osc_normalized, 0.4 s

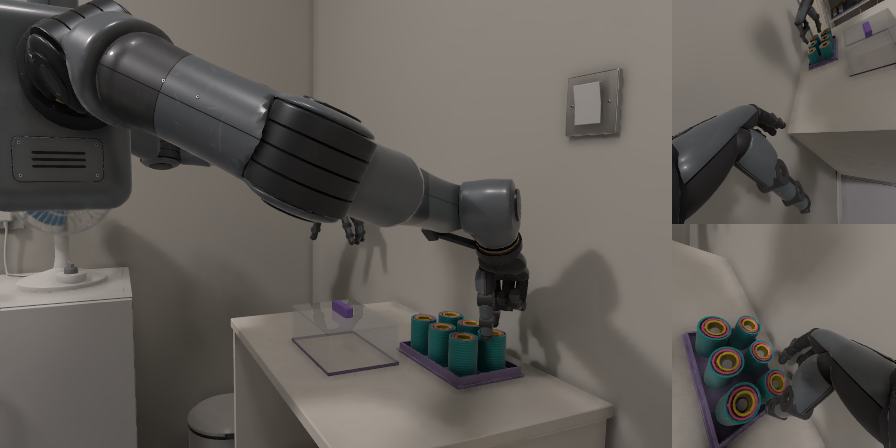R 638 -275 78, 0 1 -100, 89 46 0, 37, tips 16 8 124, 27 81 125, 6 44 69, -13 41 61. L 659 283 150, -1 1 -100, -50 87 1, 96, tips 17 13 122, 29 -106 123, 6 -107 125, -18 -107 121. Camera 26 -845 319, 49 87 -10, 87 -49 1

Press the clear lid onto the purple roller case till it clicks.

[-0.071, 0.085, 0.221, 0.001, -0.004, -0.328, 0.26, 0.000, 0.011, 0.000, 0.000, 0.000, 0.000, 0.000, 0.001, 0.017, 0.001, -0.001, 0.019, 0.000, 0.000, 0.000, 0.000, 0.000, 0.000, -1.00, 0.000, 0.000, 0.000, 0.000, 0.000, 0.000, 0.000, 0.000, 0.000, 0.000, 0.000, 0.000]
